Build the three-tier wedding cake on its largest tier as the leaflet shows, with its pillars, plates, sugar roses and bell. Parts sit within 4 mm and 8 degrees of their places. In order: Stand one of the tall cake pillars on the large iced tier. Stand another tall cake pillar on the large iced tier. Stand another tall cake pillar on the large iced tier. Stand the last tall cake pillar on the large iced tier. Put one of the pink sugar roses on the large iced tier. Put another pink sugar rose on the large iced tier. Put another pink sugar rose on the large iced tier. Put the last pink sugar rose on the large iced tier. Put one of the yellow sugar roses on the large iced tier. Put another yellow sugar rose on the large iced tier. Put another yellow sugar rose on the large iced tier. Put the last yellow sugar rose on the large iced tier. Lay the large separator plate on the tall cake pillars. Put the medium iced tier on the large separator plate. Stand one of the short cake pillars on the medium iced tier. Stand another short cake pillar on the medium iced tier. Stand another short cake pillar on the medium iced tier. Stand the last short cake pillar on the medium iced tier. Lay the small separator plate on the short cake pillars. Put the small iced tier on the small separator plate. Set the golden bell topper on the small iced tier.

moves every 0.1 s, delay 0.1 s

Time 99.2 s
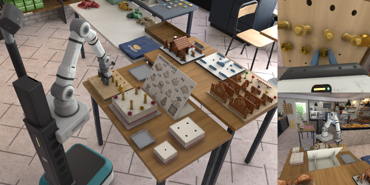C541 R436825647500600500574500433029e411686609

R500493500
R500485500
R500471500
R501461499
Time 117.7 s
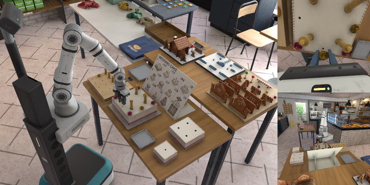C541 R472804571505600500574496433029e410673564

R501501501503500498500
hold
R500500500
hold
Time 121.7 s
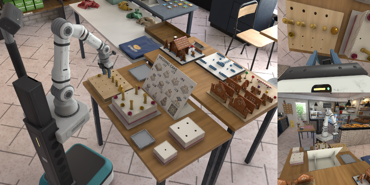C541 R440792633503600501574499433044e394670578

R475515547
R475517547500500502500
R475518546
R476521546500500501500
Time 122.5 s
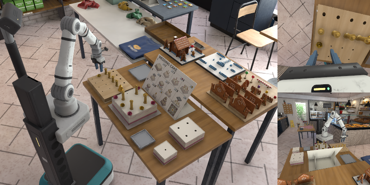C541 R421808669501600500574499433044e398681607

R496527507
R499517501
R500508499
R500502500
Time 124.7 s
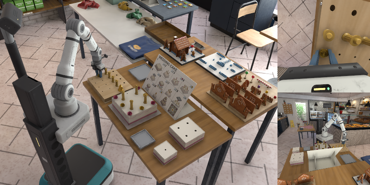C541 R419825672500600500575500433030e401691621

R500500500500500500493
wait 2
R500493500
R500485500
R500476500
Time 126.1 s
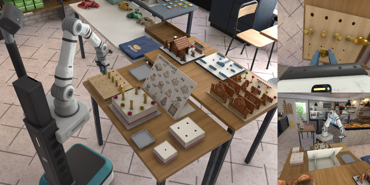C541 R432806656500600501575501433029e401679602

R536483459
R536483458
R537484458
R537485458
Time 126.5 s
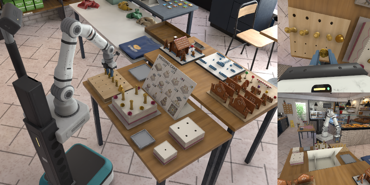C541 R447798639500600501575501433029e403675590

R537485458498500500500
R537486458
R537487457
R538490457
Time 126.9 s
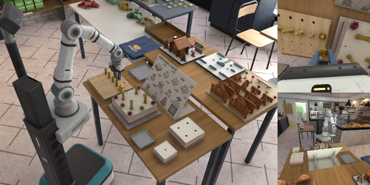C541 R462792622499600500575501434029e405673581

R537493459
R531500465
R524506473
R514515485
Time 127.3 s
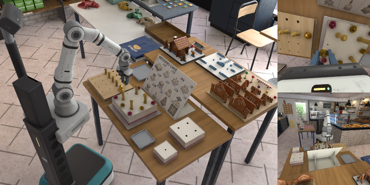C541 R476791606499600500575501434029e410674575

R506519495
R501516500
R500508500
hold
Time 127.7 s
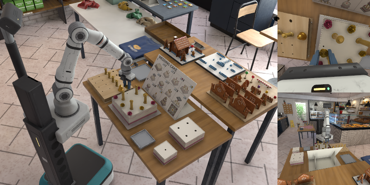C541 R479797603500600500575500433029e415676576

hold
hold
R499505500
R498510499
R498515499
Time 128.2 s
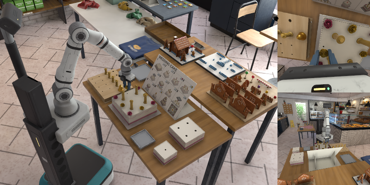C541 R478799603500600500575500433029e416676576

R499516500
R500518500
R500518500
R500516500
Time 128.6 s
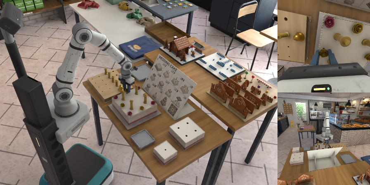C541 R478805603500600500575500433029e420678578

R497519500
R497516500
hold
hold
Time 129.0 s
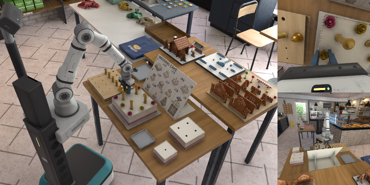C541 R478809603500600500575500433029e422679579

hold
R499504499
R499501499
R500495500
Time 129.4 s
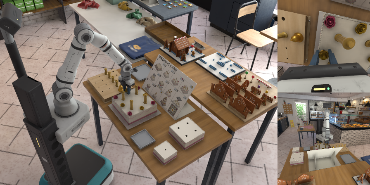C541 R478809603500600500575500433029e422679579

R500488500
R500484500
R499486500
R500492500
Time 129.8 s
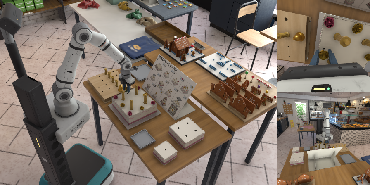C541 R478804603500600500575500433029e420678578

R501496500
R500498500
hold
hold
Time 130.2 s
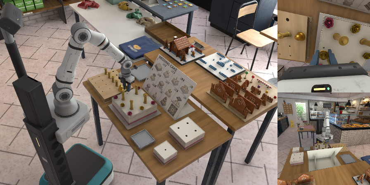C541 R478802603500600500575500433029e418677577

hold
R501503500501500499500
R501506500502500498500
R500509500503500497500
R501511501503501497500
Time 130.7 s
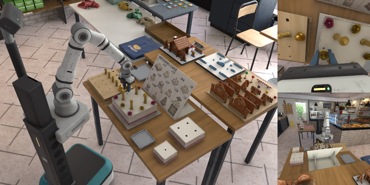C541 R478803603501600501575500434029e419677577

R501511501502500498500
R500511500501500499500
R499509500
R500508500
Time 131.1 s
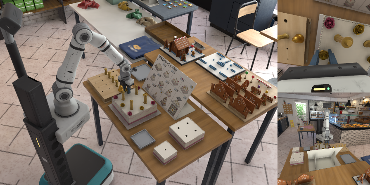C541 R478808603504600504574500433029e421678578

hold
R500502500
hold
hold
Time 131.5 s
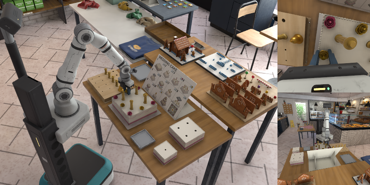C541 R478810603504600504574500433029e422679578

R500500500500500500515
hold
hold
hold
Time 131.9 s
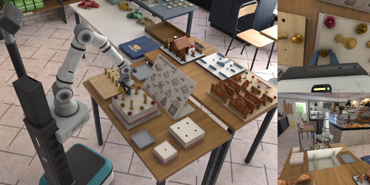C541 R478810603504600504574500433039e422679578

hold
hold
R500493500
R500484500500499500500
R500469500500496500500
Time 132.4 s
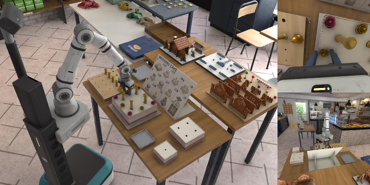C541 R478810603504600504574500433044e422679578

R500458500500491500500
R500449501499487500500
R501449503499486501521
R503460510499487501500
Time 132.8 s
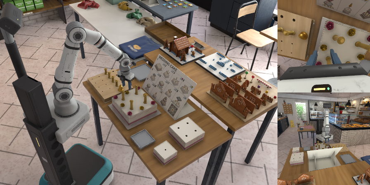C541 R478793604504600504582499442044e411674574

R506474517499488500500
R507489522499488500500
R508500525499487500500
R511510533499486500500
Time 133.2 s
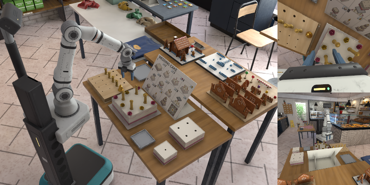C541 R480781610503600504591499458064e407673574

R514516543499485500500
R515520550500485501500
R516521551500484500500
R516521551500483500500
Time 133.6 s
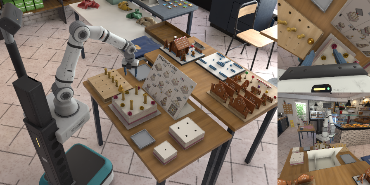C541 R486786626501600503598499478065e417678584

R516521551499482500500
R516521550499482500500
R516521549500481499500
R514520546500480500500
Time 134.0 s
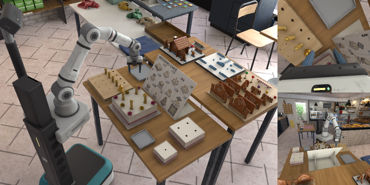C541 R493795647500600501600500504065e429689598

R513519543500480500500
R513517539500481500500
R512516536500481499500
R509514529500484499500
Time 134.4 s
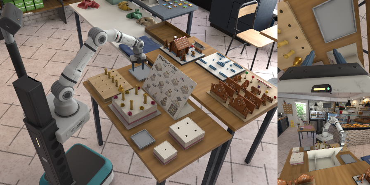C541 R498803666500600501595500532065e436702610

R507512525500488500500
R509513528500493500500
R512518535500496500500
R513525540500497500500
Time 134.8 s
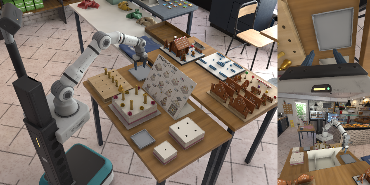C541 R502809677500600500587500549065e441713619

R512527538500496499500
R509526527500496499500
R505522515
R502514505501499500500
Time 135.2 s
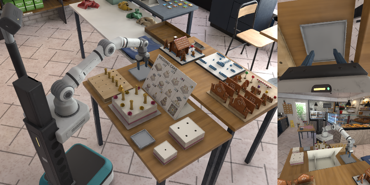C541 R507820692500600499585500553065e445733628

R501506501
hold
hold
R500500500
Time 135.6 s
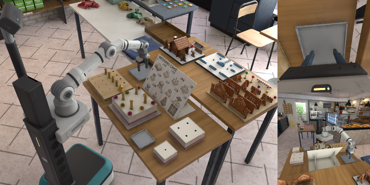C541 R507824694500600500584500554065e446737629

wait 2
R499503500
R498508501
R498512501
R499514501
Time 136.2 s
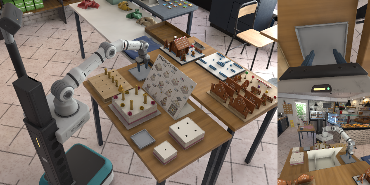C541 R507825694500600500584500554065e446738630

R499513500
R500510500
R505505502
R509502504
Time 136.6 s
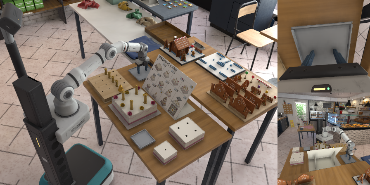C541 R507830694500600500584500554065e446741630

R512501506
R511500505
R507494503
R502487501
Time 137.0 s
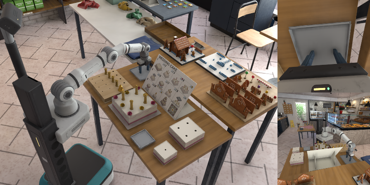C541 R511831696499600500584500554065e448749631

R494477497502500496500
R488474492505500492500
R484477489506499491500
R483486488506500491493
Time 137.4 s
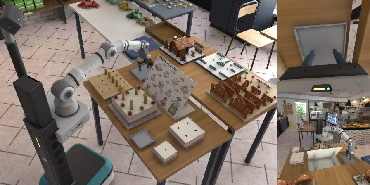C541 R509823695505600503584494554065e445735629

R480492487507500489500
R474491483509500486500
R468492479510499484493
R467495479510500484500
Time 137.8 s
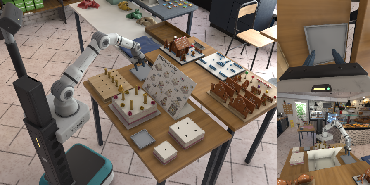C541 R501818689522597514581474552058e436712623

R474499484509500488493
R482500491507499491500
R489503494505499493493
R490505495504500495500
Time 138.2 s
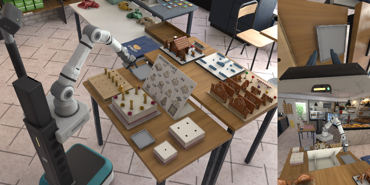C541 R491817683540588525574452548044e426699617

R490507494503500496493
R494509495502500497500
R501514500502500497494
R506517504502500497500
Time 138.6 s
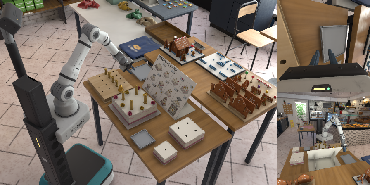C541 R488819681546583530570445546030e424698617

R506512504
R503504502
R501500500
R501500500
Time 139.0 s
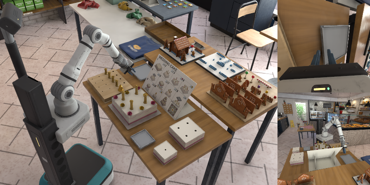C541 R490824682549582532568442545024e426702620

hold
hold
R501503500501501500497
R502507501501501499500
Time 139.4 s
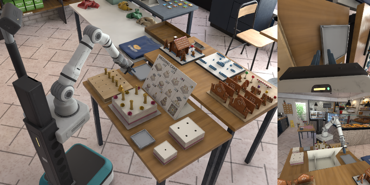C541 R490824682549581532568442545024e427702620

R505511502
R506513503500500499500
R507513504501501499500
R506511504
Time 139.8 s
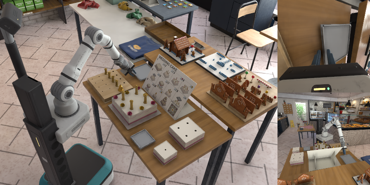C541 R492828683550581532568441543021e429705622

R504507503
R503504502
hold
R503504502500500500479
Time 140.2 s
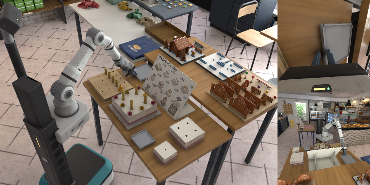C541 R493831684551580532568440542021e430708623

hold
hold
hold
hold
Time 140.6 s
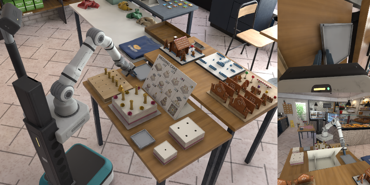C541 R494831684551580532568440542011e430708623

hold
hold
hold
R500500500
R500496500
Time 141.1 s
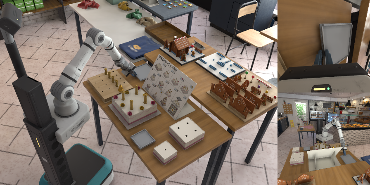C541 R494831684551580532568440542011e430708623

R500488500
R498479499
R492471495
R485467491
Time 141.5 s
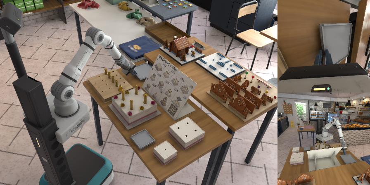C541 R493827684550581532568441543011e429705622

R477466484
R470467478
R465470475
R463474474
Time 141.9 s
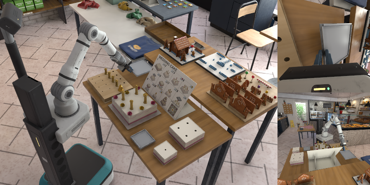C541 R484814678550580532568440543011e420693614

R466479476
R471483478
R477486482
R482489486500501499500
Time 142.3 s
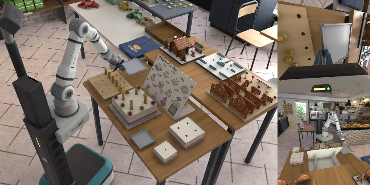C541 R470805668550580532568440543011e410683604

R488491489500504499500
R490492490500506499500
R491491487500509500500
R490489484501512500500
